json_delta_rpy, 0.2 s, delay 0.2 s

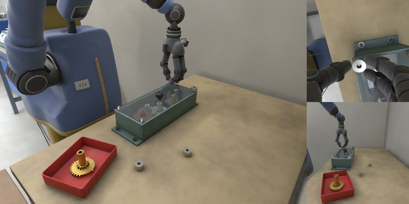R 475 207 926, 0 -1 -100, 97 -23 1, 24, tips 0 -24 177, 15 22 179, -15 23 178. Base. Camera 1000 -501 1283, -58 65 -48, 74 67 0

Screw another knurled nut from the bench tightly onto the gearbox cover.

{"arm": {"position": {"x": -0.1, "y": -0.2, "z": 0.5}, "rotation": {"roll": -0.1, "pitch": 0.0, "yaw": 0.6}, "grip": 0.03, "thumb": {"thumb_x": 0.0, "thumb_y": 1.4, "thumb_z": -2.7}, "index": {"index_x": 0.0, "index_y": -2.4, "index_z": -2.5}, "middle": {"middle_x": 0.0, "middle_y": -0.7, "middle_z": -1.9}}}
